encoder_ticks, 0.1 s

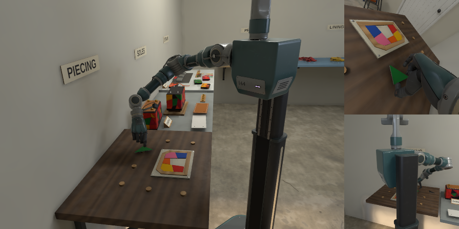R joints 2 78 -31 87 123 -52 -90, 386 -400 861, 1 2 -100, 38 93 2, 36, tips 15 12 112, 15 82 113, 7 44 74, -10 40 66, -22 39 59. Torso joints 795. Base. Camera 885 589 1446, -53 -77 -36, -81 58 -4
2065,2939,1699,3035,3446,1457,1020,36,15,12,112,15,82,113,7,44,74,-10,40,66,-22,39,59,795,0,0,2048

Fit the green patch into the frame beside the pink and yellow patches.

2079,2916,1694,3009,3426,1437,1017,36,15,12,112,15,82,112,7,44,74,-10,40,66,-21,40,59,795,0,0,2048
